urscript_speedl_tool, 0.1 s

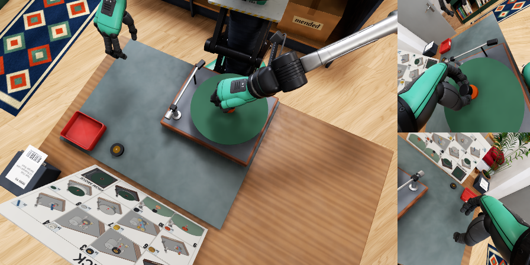R -240 538 437, 0 100 0, -46 0 -89, 52, tips 15 13 125, 24 80 126, 7 80 125, -10 40 66, -21 39 60. L 49 598 279, -1 100 0, 99 1 -13, 23, tips 14 -26 124, 24 -63 125, 6 -65 126, -10 -43 56, -22 -42 51. Base. Camera 1588, -6 95 30, 100 6 0

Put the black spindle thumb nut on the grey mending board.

speedl(in_tool([0.000, 0.000, 0.000, 0.00, 0.00, 0.00]), a=5) # right
rq_move(117) # right
set_thumb([0.000, 0.000, 0.000]) # right
set_index([0.000, 0.000, 0.000]) # right
set_middle([0.000, 0.000, 0.000]) # right
set_ring([0.000, 0.000, 0.000]) # right
set_little([0.000, 0.000, 0.000]) # right
speedl(in_tool([-0.001, -0.002, -0.035, 0.00, 0.00, 0.00]), a=5) # left
rq_move(233) # left
set_thumb([-0.004, 0.025, 0.009]) # left
set_index([0.001, -0.014, 0.005]) # left
set_middle([-0.006, -0.010, 0.008]) # left
set_ring([0.000, 0.000, 0.000]) # left
set_little([0.000, 0.000, 0.000]) # left
set_base([0.000, 0.000, 0.00])
